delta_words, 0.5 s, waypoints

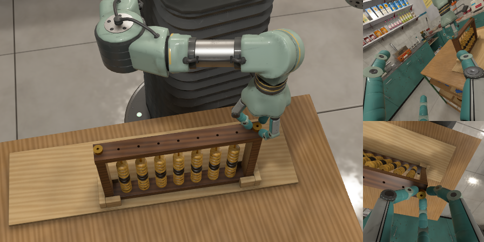R 166 955 588, 0 100 0, 100 0 -8, 20, tips 0 -21 145, 14 7 145, -16 8 145. L 510 873 779, -49 7 -87, -87 4 49, 142, tips 0 82 147, 71 -41 147, -71 -41 147. Camera 2013, 0 85 53, 100 0 0

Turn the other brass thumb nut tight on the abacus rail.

R left 1 up 2 near 1 ccw 47 open 1t500501501i502501500m499501500 L left 1 near 1
